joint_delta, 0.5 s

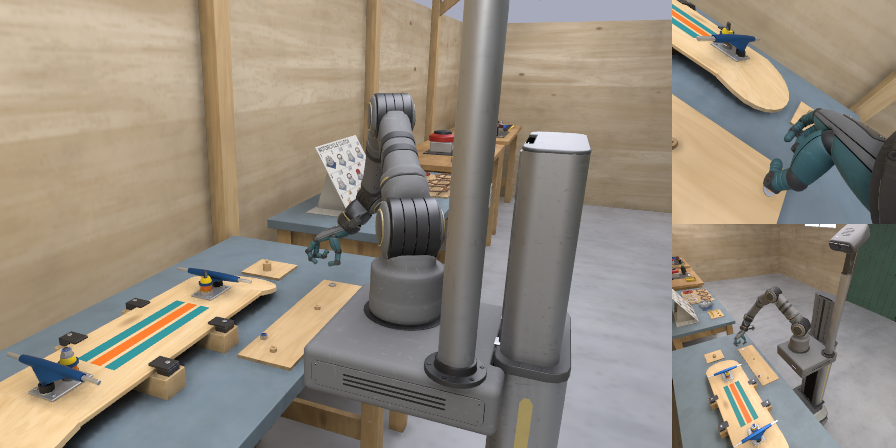R joints 61 42 -1 100 58 50 -100, 362 -303 66, 0 29 -96, 100 0 0, 18, tips 14 18 91, 14 60 92, 6 36 62. Torso joints 574. Base. Camera -159 841 559, 37 -88 -29, -92 -39 1

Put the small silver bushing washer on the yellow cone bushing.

R532569499461510485440499t500500500i500500500m500500501 B500500500
